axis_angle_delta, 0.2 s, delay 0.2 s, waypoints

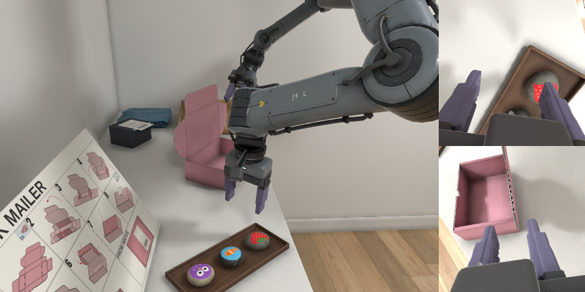R 420 -201 193, 5 82 -57, 100 -7 0, 35. L 173 276 94, 9 -10 -99, -99 10 -10, 70. Base. Camera -82 937 535, 40 -83 -39, -90 -44 1

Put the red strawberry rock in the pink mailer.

right position: 0.0 0.0 0.0; rotation: -0.46 0.21 -0.86 0.2
left position: -3.9 2.6 -0.8; rotation: 0.37 0.25 -0.89 17.4
base: 0.0 0.0 0.0
